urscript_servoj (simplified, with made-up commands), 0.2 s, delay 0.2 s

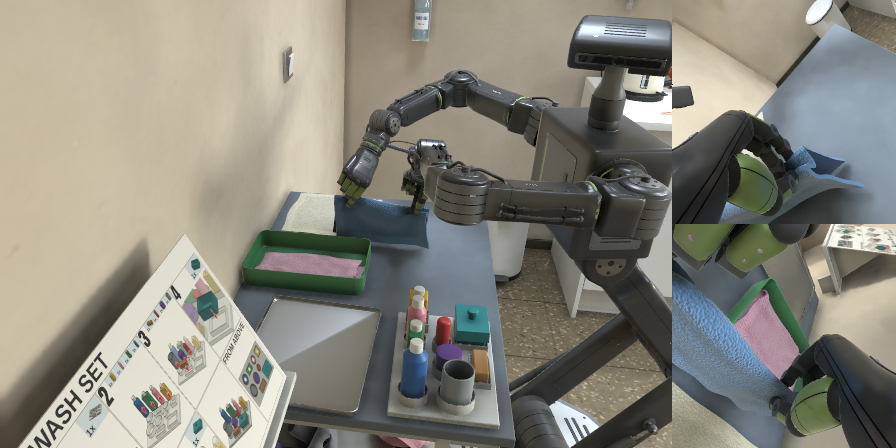R joints 98 65 -104 106 97 -38 -48, 522 -239 124, 43 -10 -90, 23 97 0, 0, tips 16 38 123, 17 55 123, 6 45 63, -10 43 56, -22 42 51. L joints 94 2 -97 97 89 -44 -11, 353 -194 122, 18 -6 -98, 23 97 -2, 0, tips 17 -38 121, 23 -62 124, 5 -40 122, -10 -43 56, -22 -42 51. Torso joints 371. Base. Camera 639 1171 818, -5 -88 -47, -100 5 1
right: servoj([1.7144, 1.1265, -1.8226, 1.8536, 1.6908, -0.6699, -0.8305])
right: rq_move(255)
right: set_thumb([0.016, 0.038, 0.123])
right: set_index([0.017, 0.055, 0.123])
right: set_middle([0.006, 0.045, 0.063])
right: set_ring([-0.010, 0.043, 0.056])
right: set_little([-0.022, 0.042, 0.051])
left: servoj([1.6491, 0.0313, -1.6918, 1.6875, 1.5552, -0.7607, -0.1854])
left: rq_move(255)
left: set_thumb([0.017, -0.038, 0.121])
left: set_index([0.023, -0.062, 0.124])
left: set_middle([0.005, -0.040, 0.122])
left: set_ring([-0.010, -0.043, 0.056])
left: set_little([-0.022, -0.042, 0.051])
set_torso([0.371])
set_base([0.000, 0.000, 0.0000])

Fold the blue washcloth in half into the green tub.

right: servoj([1.6538, 1.0317, -1.7716, 1.6393, 1.8099, -0.6805, -0.9994])
right: set_thumb([0.017, 0.049, 0.118])
right: set_index([0.019, 0.044, 0.119])
left: servoj([1.5909, -0.0185, -1.6498, 1.4626, 1.6677, -0.8082, -0.4223])
left: set_thumb([0.016, -0.041, 0.120])
left: set_index([0.023, -0.061, 0.124])
left: set_middle([0.005, -0.039, 0.121])
set_torso([0.373])
set_base([0.000, 0.000, 0.0003])
